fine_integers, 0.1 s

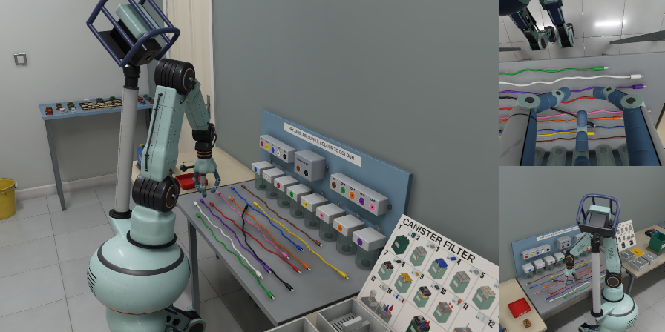R 226 204 137, 0 0 -100, 58 82 0, 40, tips 0 -28 146, 24 14 147, -24 14 147. Base. Camera -397 -1257 871, 46 81 -37, 87 -49 0
22587,20390,13689,-9466,-29924,-13,4025,0,-2824,14637,2431,1405,14673,-2428,1408,14673,0,0,0

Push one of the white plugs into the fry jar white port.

22610,20767,13547,-9017,-30012,-9,3976,0,-2878,14585,2430,1358,14693,-2428,1360,14694,-15,-2,0
